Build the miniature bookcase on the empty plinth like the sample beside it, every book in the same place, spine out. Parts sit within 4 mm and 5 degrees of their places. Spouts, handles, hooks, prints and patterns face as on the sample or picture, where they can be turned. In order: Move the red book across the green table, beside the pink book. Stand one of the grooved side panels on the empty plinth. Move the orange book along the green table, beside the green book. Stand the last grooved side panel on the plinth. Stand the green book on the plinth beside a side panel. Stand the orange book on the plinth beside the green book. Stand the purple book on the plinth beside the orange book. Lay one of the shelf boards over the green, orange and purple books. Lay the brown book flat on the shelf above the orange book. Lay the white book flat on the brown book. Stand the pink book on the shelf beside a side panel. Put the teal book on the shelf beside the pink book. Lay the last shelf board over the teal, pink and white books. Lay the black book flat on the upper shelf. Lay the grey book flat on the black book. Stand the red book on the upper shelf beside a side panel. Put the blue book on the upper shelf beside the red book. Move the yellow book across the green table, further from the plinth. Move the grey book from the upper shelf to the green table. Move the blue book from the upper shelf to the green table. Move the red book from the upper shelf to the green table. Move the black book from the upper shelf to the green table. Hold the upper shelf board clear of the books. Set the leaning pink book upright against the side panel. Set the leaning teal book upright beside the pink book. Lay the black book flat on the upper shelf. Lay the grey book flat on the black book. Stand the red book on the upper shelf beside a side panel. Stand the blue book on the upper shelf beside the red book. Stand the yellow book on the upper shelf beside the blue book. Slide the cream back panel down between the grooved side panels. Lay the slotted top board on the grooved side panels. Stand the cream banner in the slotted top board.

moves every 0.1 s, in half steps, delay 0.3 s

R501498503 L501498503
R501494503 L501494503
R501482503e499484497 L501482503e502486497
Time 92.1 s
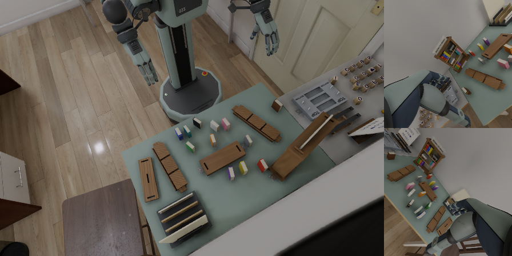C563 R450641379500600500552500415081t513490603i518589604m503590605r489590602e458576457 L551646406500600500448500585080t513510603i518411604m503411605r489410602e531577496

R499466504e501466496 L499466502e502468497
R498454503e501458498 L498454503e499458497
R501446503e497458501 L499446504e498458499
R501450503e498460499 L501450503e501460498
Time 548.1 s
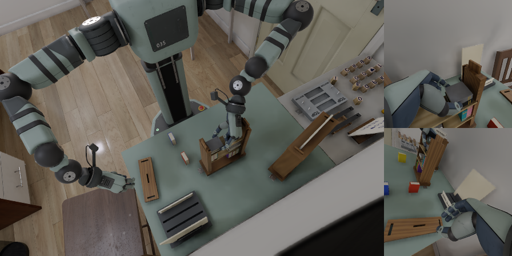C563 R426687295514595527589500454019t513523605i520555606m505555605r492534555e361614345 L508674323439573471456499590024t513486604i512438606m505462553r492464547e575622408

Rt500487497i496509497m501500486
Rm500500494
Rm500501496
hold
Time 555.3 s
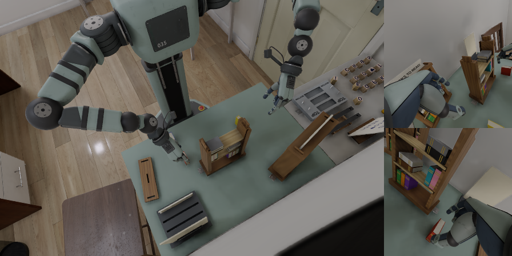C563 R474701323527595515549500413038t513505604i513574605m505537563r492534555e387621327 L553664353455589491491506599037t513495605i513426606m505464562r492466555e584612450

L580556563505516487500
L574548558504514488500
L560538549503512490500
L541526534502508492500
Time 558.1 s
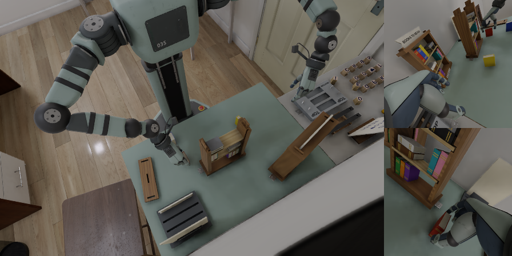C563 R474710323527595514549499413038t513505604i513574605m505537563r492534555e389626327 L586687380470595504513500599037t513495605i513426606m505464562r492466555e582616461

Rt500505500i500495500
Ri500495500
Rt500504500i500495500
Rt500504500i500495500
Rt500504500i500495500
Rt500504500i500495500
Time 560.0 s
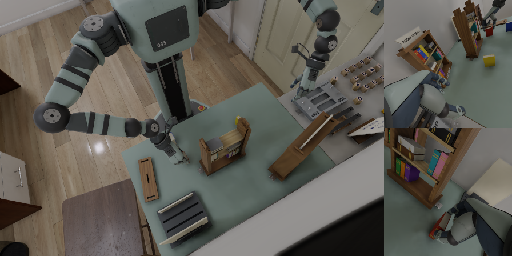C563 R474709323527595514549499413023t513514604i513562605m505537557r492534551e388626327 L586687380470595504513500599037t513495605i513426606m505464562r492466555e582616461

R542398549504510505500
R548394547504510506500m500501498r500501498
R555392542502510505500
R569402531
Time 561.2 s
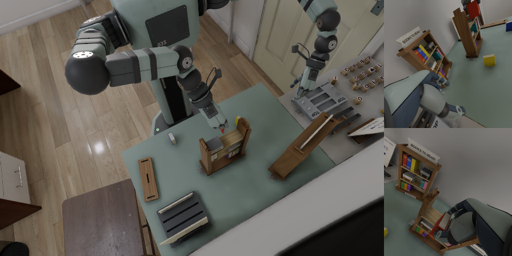C563 R512663336526596515544502410024t513514604i512562605m505538553r492536547e436588329 L586687380470595504513500599037t513495605i513426606m505464562r492466555e582617461

R500504500
hold
hold
hold
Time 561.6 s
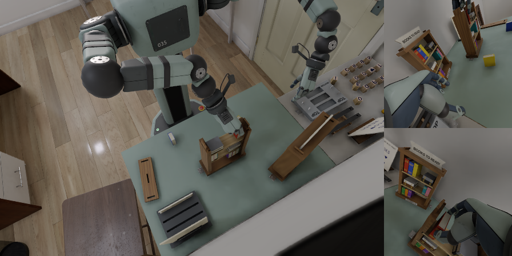C563 R524666332527595514547499412024t513514604i512562605m505538553r492536546e441591330 L586687380470595504513500599037t513495605i513426606m505464562r492466555e582617461

R502502501
R504504500499498497500
R504508500
R503510499498500499500
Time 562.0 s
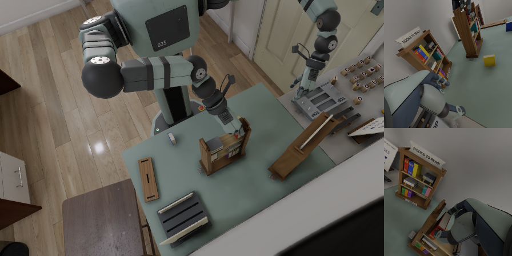C563 R524666332528595514547499412024t513514604i512562605m505538553r492536546e441592330 L586687380470595504513500599037t513495605i513426606m505464562r492466555e582617461

R502506501498500499500
hold
hold
hold
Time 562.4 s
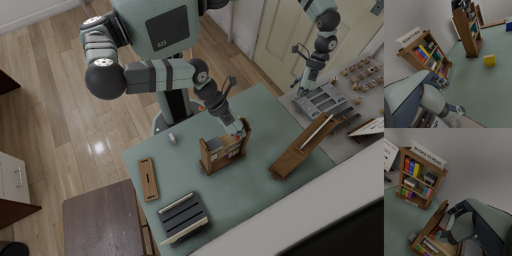C563 R526668332528595513547498412024t513514604i512562605m505538553r492536546e442593330 L586687380470595504513500599037t513495605i513426606m505464562r492466555e582617461

hold
Rt500507499i501493499
Rt499500500i500499500
Rt500499500i500501500
hold
Rt500499500i500501500
Rt500499500i500501500
Rt500495500i500505500
Rt500492500i500509500m500499504r500499504
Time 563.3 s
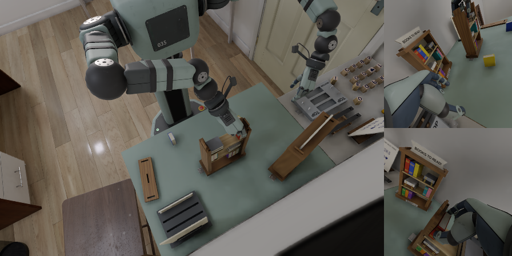C563 R526668332529595513547498412026t513512604i512564605m505538553r492536546e442593330 L586687380470595504513500599037t513495605i513426606m505464562r492466555e582617461

Rt500493500m500500505r500498505
Rt500497500m500500505r500497506
Rm500500505r500499505
Rm500499504r500500504
R496492500m500499504
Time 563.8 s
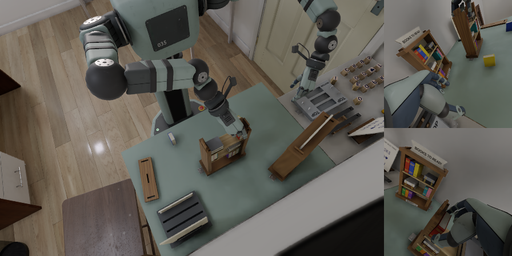C563 R526668332529595513547498412038t512505604i512573605m505538557r492534550e442593330 L586687380470595504513500599037t513495605i513426606m505464562r492466555e582617461

R496482500
R489474503502498496500r500500501
R479472505505492491500
R464476509510484480500
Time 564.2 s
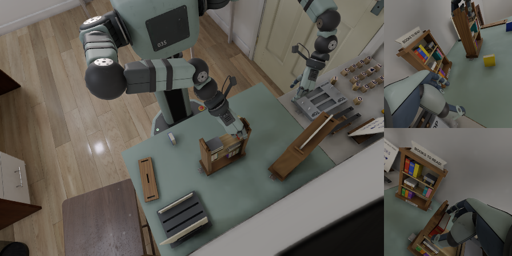C563 R526667331529595513547498412037t513505604i512573605m505537562r492534555e442593330 L586687380470595504513500599037t513495605i513426606m505464562r492466555e582617461

R444484514516476470500
R422494521520470461500e331576465
R410500526525466456500e313600487
R401512526521472459500
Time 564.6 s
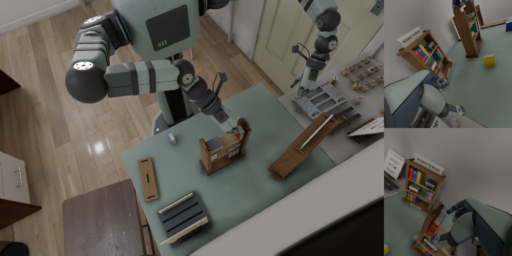C563 R522662333535592519553497415037t513505604i512573605m505537562r492534555e432592327 L586687380470595504513500599037t513495605i513426606m505464562r492466555e582617461

R397532526516484470500
R394552527512498481500
R400564525508510493500
R404574521505516503500
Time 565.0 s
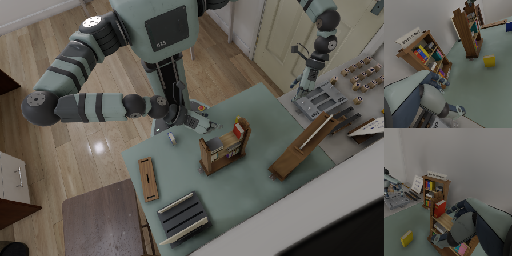C563 R501663338554572543569490428037t513505604i512573605m505537562r492534556e394610324 L586687379470595504513500599037t513495605i513426606m505464562r492466555e582617461

R408580518504520509500
R411582515503524513500
R413582516500524513500
R422578516501522512500
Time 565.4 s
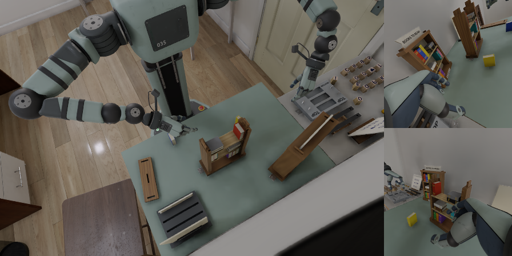C563 R482676343560568543564491424037t513505604i512573605m505537562r492534556e371621336 L586687380470595504513500599037t513495605i513426606m505464562r492466555e582617461

R440574512500518509500
R462560508499510506500
R482542504501504503500
R495524502
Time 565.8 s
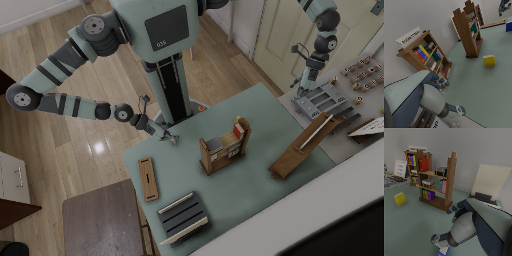C563 R462696346560573532549498413037t513505604i512573605m505537562r492534556e360626346 L586687380470595504513500599037t513495605i513426606m505464562r492466555e582617461

R499510502
hold
hold
hold
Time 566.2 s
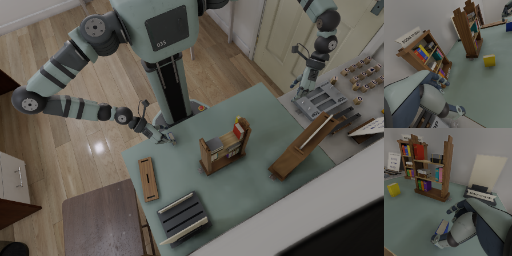C563 R459704346560574530546499411037t513505604i512573605m505537562r492534556e362629346 L586687380470595504513500599037t513495605i513426606m505464562r492466555e582617461

hold
R500488500
R499482502
R497486501
R497496501
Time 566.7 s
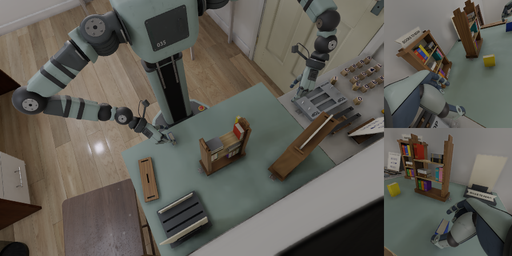C563 R459704346560574530546499411037t513505604i512573605m505537562r492534556e362630346 L586687380470595504513500599037t513495605i513426606m505464562r492466555e582617461

R500508500
R499516502
hold
hold
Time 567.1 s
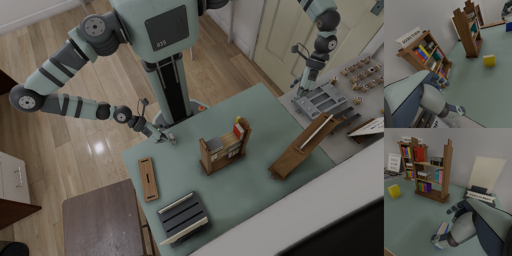C563 R459702346560574530546499411037t513505604i512573605m505537562r492534556e361628347 L586687380470595504513500599037t513495605i513426606m505464562r492466555e582617461

R499500502
hold
hold
hold
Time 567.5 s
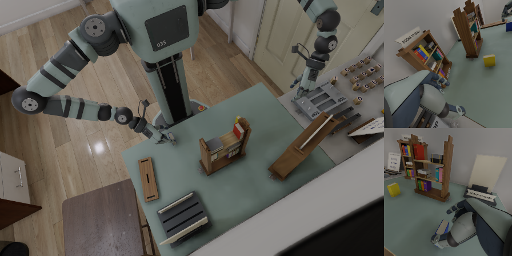C563 R459704346560574530546499411037t513505604i512573605m505537562r492534556e362629346 L586687380470595504513500599037t513495605i513426606m505464562r492466555e582617461

R499506502e502508501
R497514501e505512498
R497524501499502502500e510516494
R498530499
R499528502
